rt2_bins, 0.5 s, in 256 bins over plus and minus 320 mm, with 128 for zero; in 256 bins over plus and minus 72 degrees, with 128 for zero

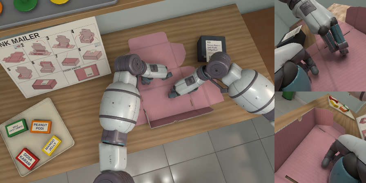R 823 -74 10, -1 0 -100, 0 100 0, 35, tips 23 20 140, 23 96 141, 9 54 93. L 919 23 22, 1 -5 -100, 4 100 -5, 35, tips 23 -20 140, 23 -96 141, 8 -54 93. Camera 619 225 1007, 26 -10 -96, -29 -96 2

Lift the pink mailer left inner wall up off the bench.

0 128 128 128 128 128 128 172 128 128 128 128 128 128 128 128 128 128 157 152 133 128 128 180 128 128 128 128 128 128 128 128 128
